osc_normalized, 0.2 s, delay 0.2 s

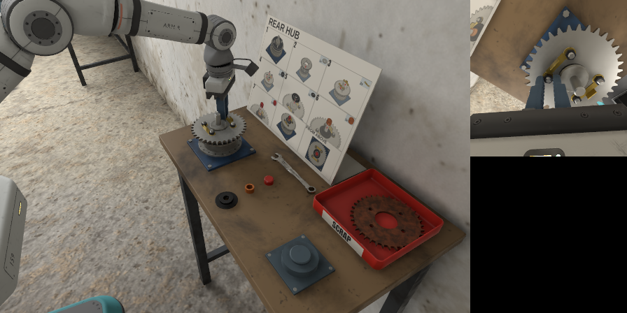R 730 161 96, -1 0 -100, -60 -80 0, 13. Base. Camera 498 -594 605, 25 72 -65, 93 -36 -4

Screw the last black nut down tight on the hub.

[0.009, 0.007, 0.000, -0.014, -0.004, -0.710, 0.83, 0.000, 0.000, 0.000]
